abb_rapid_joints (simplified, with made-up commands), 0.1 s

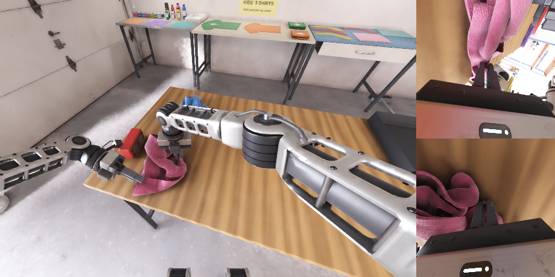R joints 70 -19 -97 35 79 -74 -126, 477 114 15, 0 1 -100, 5 -100 -1, 7. L joints 44 60 -73 79 134 -73 -22, 364 231 36, -24 -81 -53, -15 -51 85, 6. Torso joints 446. Base. Head 0 48. Camera 118 0 517, 67 0 -74, 0 -100 0
T_ROB_R: MoveAbsJ [70.0,-19.0,-96.7,34.9,79.1,-74.3,-126.4], v10, fine, tool0;
T_ROB_R: g_MoveTo 6.9;
T_ROB_L: MoveAbsJ [43.7,59.9,-72.9,79.2,133.7,-72.8,-21.6], v10, fine, tool0;
T_ROB_L: g_MoveTo 6.3;
Set_torso [446.2];
Set_base [0.0,0.0,0.0];
Set_head [0.1,48.1];

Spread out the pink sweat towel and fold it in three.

T_ROB_R: MoveAbsJ [70.5,-17.2,-96.6,38.3,78.8,-74.8,-123.1], v150, fine, tool0;
T_ROB_R: g_MoveTo 7.4;
T_ROB_L: MoveAbsJ [44.0,60.4,-72.6,80.2,133.7,-72.7,-21.1], v40, fine, tool0;
T_ROB_L: g_MoveTo 7.6;
